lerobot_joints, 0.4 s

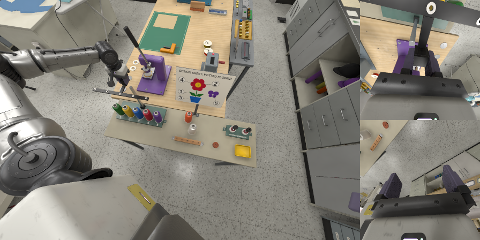R joints 133 71 -113 123 -69 97 -129, 384 -347 603, 0 0 -100, 0 -100 0, 94. L joints 73 93 -93 105 86 -71 40, 357 571 342, 0 -1 -100, -46 89 0, 26. Torso joints 670. Base. Head 39 69. Camera 203 35 895, 28 23 -93, 63 -77 0
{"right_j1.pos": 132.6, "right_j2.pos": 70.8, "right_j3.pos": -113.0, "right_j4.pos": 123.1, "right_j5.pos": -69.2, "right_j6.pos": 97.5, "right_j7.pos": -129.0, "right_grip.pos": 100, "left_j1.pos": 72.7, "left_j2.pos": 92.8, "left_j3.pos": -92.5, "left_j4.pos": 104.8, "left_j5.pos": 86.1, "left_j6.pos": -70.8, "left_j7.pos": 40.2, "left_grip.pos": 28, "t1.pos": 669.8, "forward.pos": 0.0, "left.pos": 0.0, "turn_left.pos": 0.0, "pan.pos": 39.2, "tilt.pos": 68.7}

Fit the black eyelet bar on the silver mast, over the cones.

{"right_j1.pos": 132.6, "right_j2.pos": 70.8, "right_j3.pos": -113.0, "right_j4.pos": 123.1, "right_j5.pos": -69.2, "right_j6.pos": 97.5, "right_j7.pos": -129.0, "right_grip.pos": 100, "left_j1.pos": 71.9, "left_j2.pos": 91.5, "left_j3.pos": -92.9, "left_j4.pos": 105.3, "left_j5.pos": 85.2, "left_j6.pos": -69.8, "left_j7.pos": 42.2, "left_grip.pos": 1, "t1.pos": 669.8, "forward.pos": 0.1, "left.pos": 0.0, "turn_left.pos": 0.0, "pan.pos": 39.2, "tilt.pos": 68.7}
